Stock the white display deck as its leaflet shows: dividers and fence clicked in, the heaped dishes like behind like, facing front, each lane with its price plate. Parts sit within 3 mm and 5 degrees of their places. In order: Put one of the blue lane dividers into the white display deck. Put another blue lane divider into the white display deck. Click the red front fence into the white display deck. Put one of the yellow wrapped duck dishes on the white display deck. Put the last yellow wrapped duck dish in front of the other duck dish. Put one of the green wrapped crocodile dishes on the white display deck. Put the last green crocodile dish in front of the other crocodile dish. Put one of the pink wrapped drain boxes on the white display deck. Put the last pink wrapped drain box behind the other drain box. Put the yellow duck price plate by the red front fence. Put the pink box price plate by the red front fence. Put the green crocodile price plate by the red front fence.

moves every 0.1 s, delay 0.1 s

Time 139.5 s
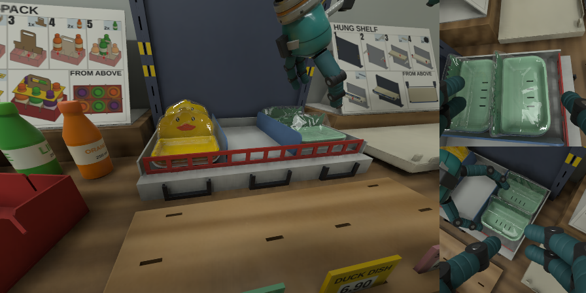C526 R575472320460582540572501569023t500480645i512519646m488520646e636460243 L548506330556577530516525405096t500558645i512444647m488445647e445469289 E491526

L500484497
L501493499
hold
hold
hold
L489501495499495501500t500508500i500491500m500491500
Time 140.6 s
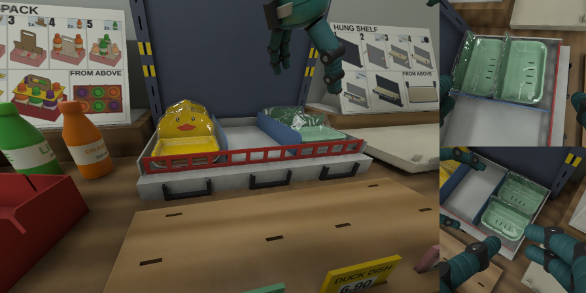C526 R575472320460582540572501569023t500480645i512519646m488520646e636460243 L532502324545580540537523410119t500569645i512433647m488432647e431464289 E491526

L459500484497482503500
L458501484497482503500
L458500484496482503500
L458500484496482502500
L459500484496482502500
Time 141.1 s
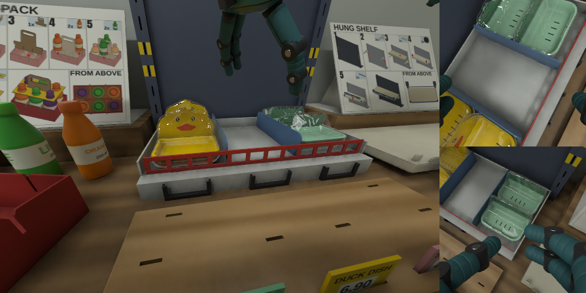C526 R575472320460582540572501569023t500480645i512519646m488520646e636460243 L509502315527584547564521426120t500569645i512432647m488432647e418460286 E491526

L458500484496481502500
L458500485496481502500
L459500485496482501500
L459501485496482501500
L458500485496482501500
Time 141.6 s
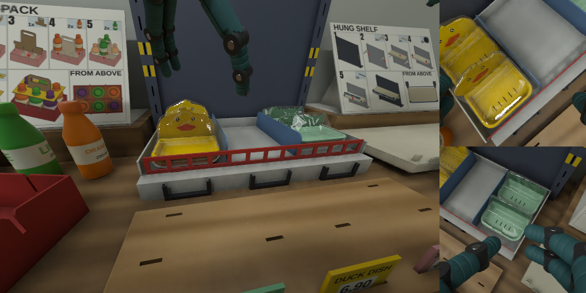C526 R575472320460582540572501569023t500480645i512519646m488520646e636460243 L486502307509587548585518451120t500569645i512432647m488432647e405458281 E491526

L458500484496482501500
L458500484496482500500
L459500485496481500500
L458500486496481500500e473485478
L458501486496482500500e471483474
